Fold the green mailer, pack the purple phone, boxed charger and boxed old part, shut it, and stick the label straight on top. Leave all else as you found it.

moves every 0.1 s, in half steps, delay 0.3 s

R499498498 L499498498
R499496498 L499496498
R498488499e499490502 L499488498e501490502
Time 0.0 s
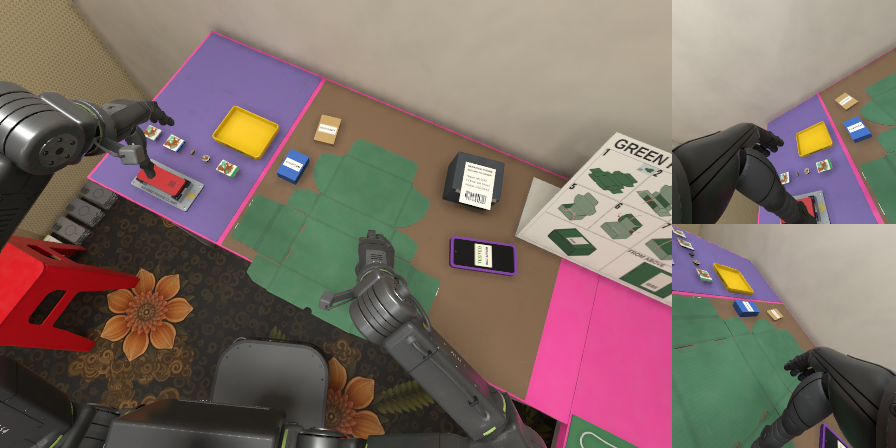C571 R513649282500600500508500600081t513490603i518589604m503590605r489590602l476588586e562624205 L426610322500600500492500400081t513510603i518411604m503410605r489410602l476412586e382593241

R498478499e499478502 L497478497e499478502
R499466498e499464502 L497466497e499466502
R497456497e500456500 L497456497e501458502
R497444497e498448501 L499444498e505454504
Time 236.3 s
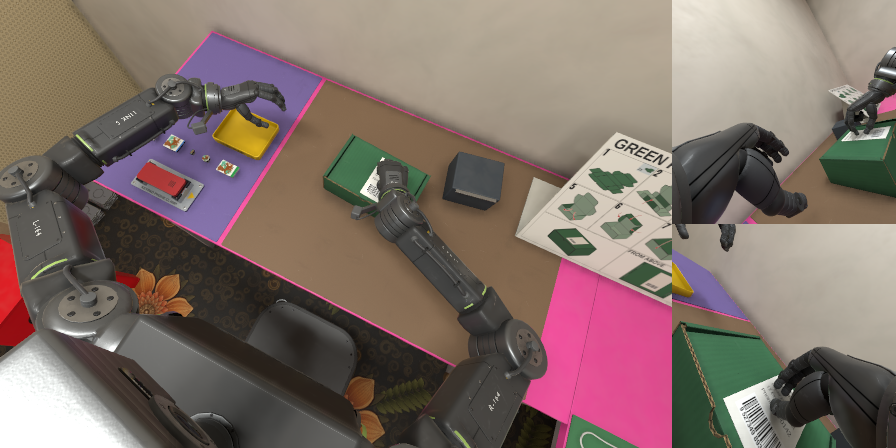C571 R528666338502594535506465594011t513529603i520553606m506553605r492534556l482533550e573640242 L463649369567574493430560462048t513491604i518430606m503430606r489430602l477428592e373622306

hold
Rt500490502
Rt500490502
R500494494t500489502
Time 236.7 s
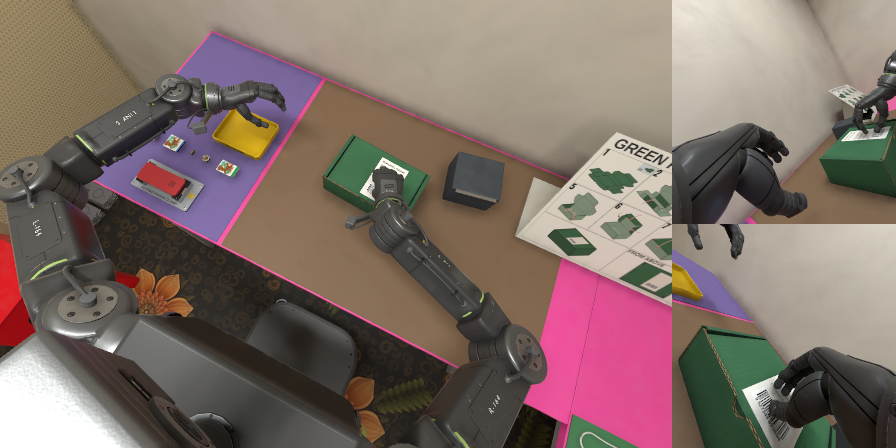C571 R525666333502594535505465594013t513527604i520553606m506553605r492534556l482533550e574641240 L463649369567574493430560462048t513491604i518430606m503430606r489430602l477428592e373622306

R495478488
R503458476
R516444461498496499500t500501500e530466482
R539446443496490499500t500507499e551454454
R562456428496486501500t500508499e562446422
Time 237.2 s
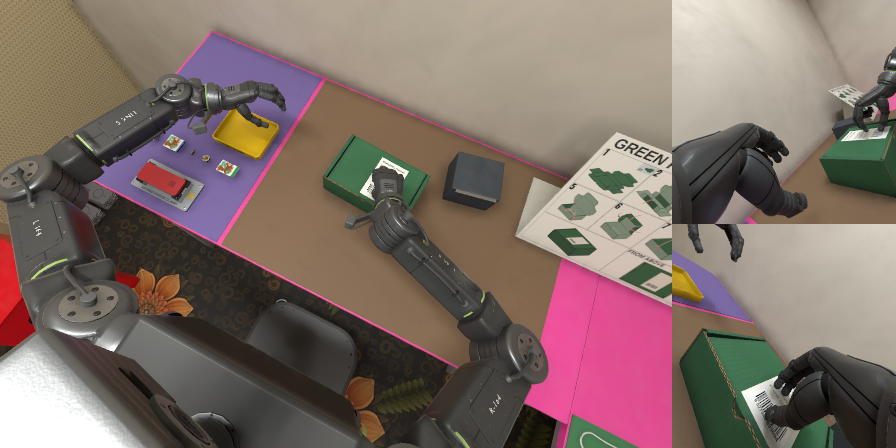C571 R524664332502594534505466594021t513520606i520553606m506553605r492534556l482533550e574641240 L463649369567574493430560462048t513491604i518430606m503430606r489430602l477428592e373622306

R580466419494482500500
R587470415494480500500
R590472413492480500500
R587472415494482500500
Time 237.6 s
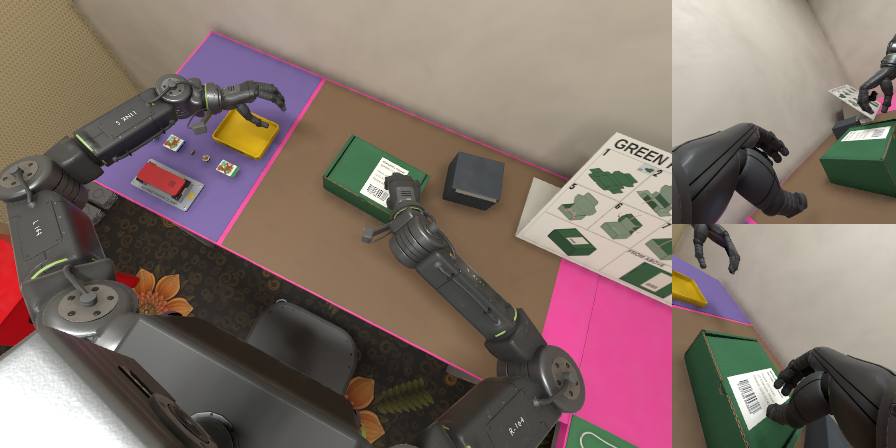C571 R532655322500595533500467595017t513524605i520553606m506553605r492534556l482533550e582634232 L463649369567574493430560462048t513491604i518430606m503430606r489430602l477428592e373622306

R581474421494482500500
R572476431494484500500
R557480446496488501500
R540486462498492501500
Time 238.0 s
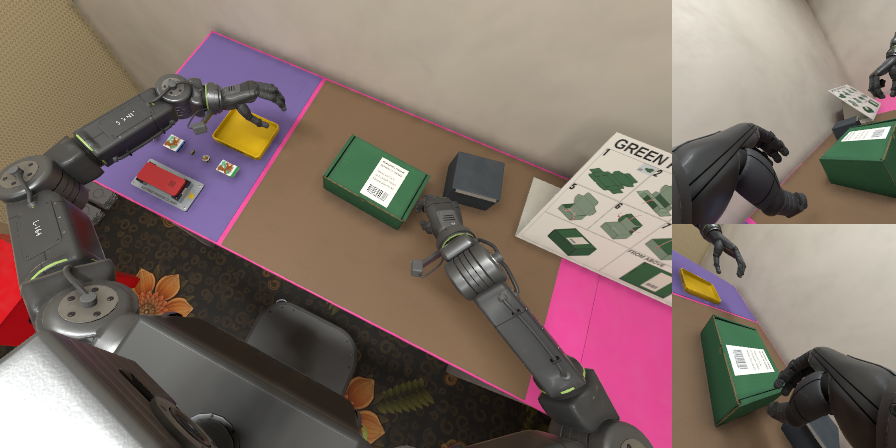C571 R546650308497596529489471595016t513525605i520553606m506553605r492534556l482533550e591622210 L463649369567574493430560462048t513491604i518430606m503430606r489430602l477428592e373622306

R523492478
R512496489498498499500
hold
hold
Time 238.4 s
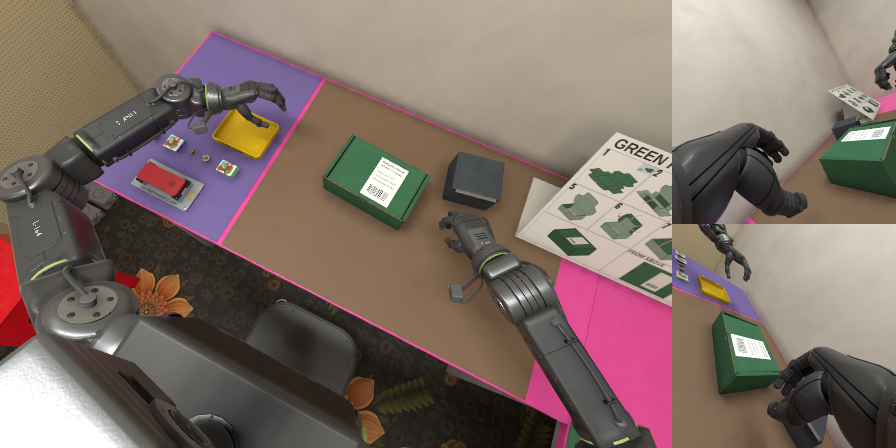C571 R557647297495596526481473594015t513525605i520553606m506553605r492534556l482533550e593613195 L463649369567574493430560462048t513491604i518430606m503430606r489430602l477428592e373622306

hold
hold
hold
R496500499
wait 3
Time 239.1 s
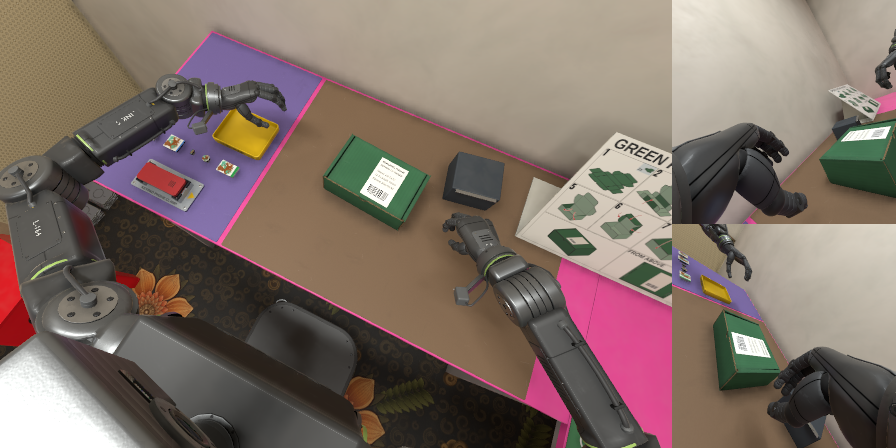C571 R558647297495597525481474595015t513525605i520553606m506553605r492534556l482533550e593612194 L463649369567574493430560462048t513491604i518430606m503430606r489430602l477428592e373622306

hold
hold
hold
hold
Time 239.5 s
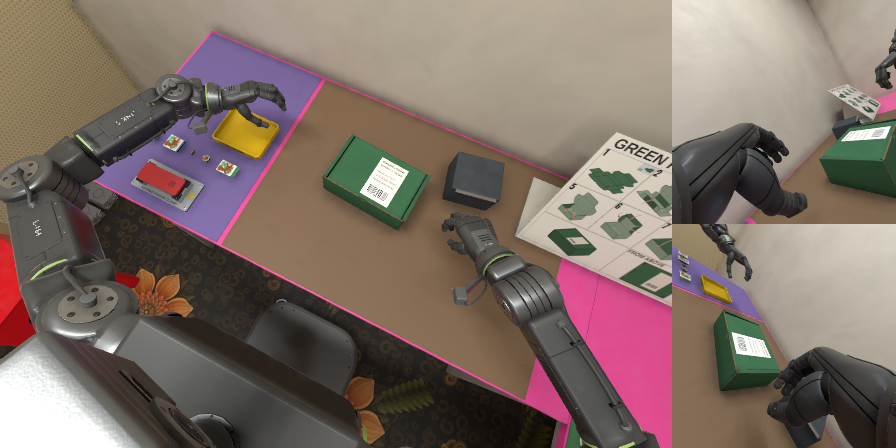C571 R558647297495597525481474595015t513525605i520553606m506553605r492534556l482533550e593612194 L463649369567574493430560462048t513491604i518430606m503430606r489430602l477428592e373622306

hold
hold
hold
hold
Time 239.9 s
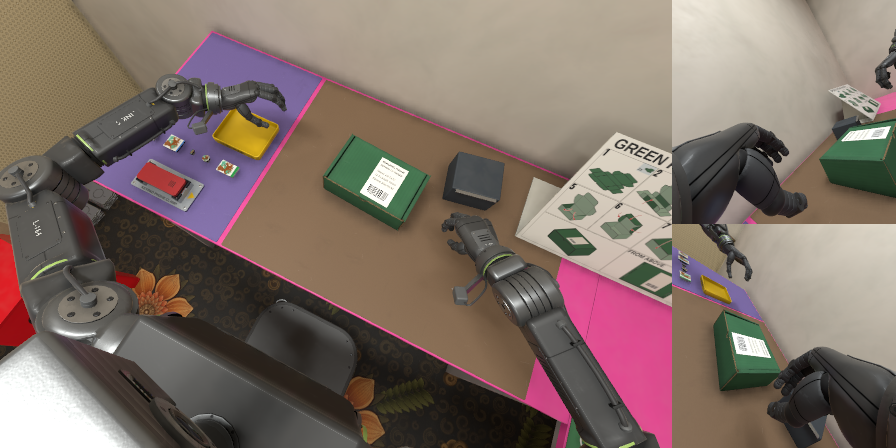C571 R558647297495597525481474595015t513525605i520553606m506553605r492534556l482533550e593612194 L463649369567574493430560462048t513491604i518430606m503430606r489430602l477428592e373622306

done
